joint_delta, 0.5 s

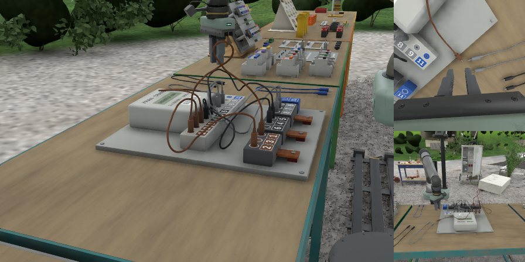R joints -1 36 21 92 -16 55 -26, 581 148 937, 1 -1 -100, 80 -60 1, 21. Torso joints 502. Base. Camera 195 1307 1170, 34 -87 -35, -93 -36 -1

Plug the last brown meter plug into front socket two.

R494555488512475445505500 B500500500
